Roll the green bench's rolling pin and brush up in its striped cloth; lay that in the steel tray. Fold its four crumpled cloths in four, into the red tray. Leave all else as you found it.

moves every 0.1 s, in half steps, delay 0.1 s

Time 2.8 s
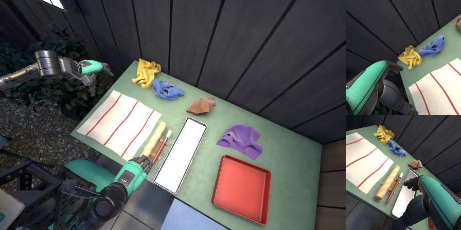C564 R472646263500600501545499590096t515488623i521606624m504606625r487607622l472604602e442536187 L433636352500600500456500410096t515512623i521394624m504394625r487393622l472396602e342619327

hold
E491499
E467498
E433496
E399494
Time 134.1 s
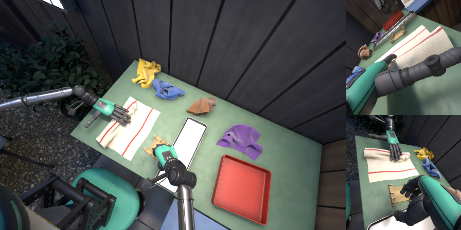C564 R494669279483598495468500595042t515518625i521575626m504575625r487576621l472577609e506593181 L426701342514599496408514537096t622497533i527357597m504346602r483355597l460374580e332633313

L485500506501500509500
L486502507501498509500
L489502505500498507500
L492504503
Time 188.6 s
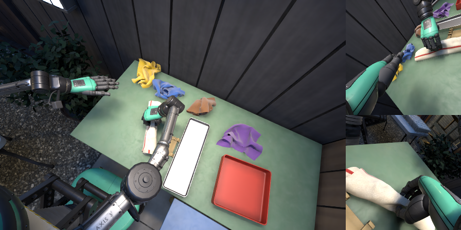C564 R484687328501600500401501510021t516528623i521563624m504567625r488568621l472564609e484615254 L422659349516598508414518453030t556396574i527357597m504346602r483355597l460377585e311623313

R498488501t500498500i500499500m500499500l500497500
R500492500t500499500i500506500m500503500r500503500l501509500
R500496500i500506500l501508500
R500502500l500508500
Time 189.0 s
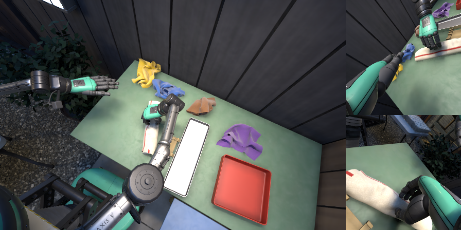C564 R483684328501600500401501510027t515524624i521565625m504567625r488568621l472564609e486614253 L422659349516598507414518453030t556396574i527357597m504346602r483355597l460377585e311623313

Rl500504500
hold
hold
hold
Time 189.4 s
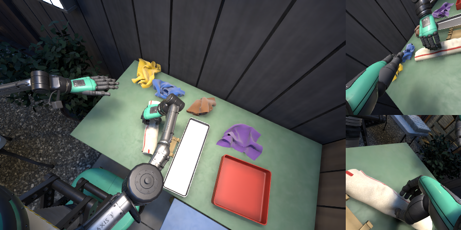C564 R483684328501600500401501510032t515523624i521570625m504570625r488571621l473573609e485614254 L422659349516598507414518453030t556396574i527357597m504346602r483355597l460377585e311623313

Rt500496500i500505500m500505500r500504500l500504500
Rt500490500i500510500m500510500r500510500l500509500
Rt500485500i500515500m500515500r500513500l500514500
Rt500483500i500517500m500517500r500515500l500514499
Rt500482500i500517500m500517500r500516500l500513497
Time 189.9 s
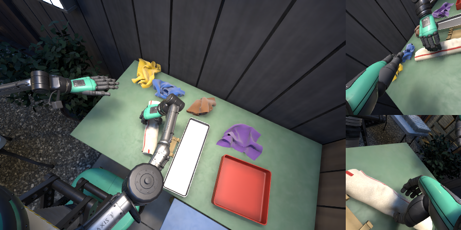C564 R483684328501600500401501510056t515512625i521583625m504582625r488582622l473585610e485614254 L422659349516598507414518453030t556396574i527357597m504346602r483355597l460377585e311623313

Rt500485500m500515500r500514500l500511496
Ri500509500r500510500l500509496
Rr500506500
hold
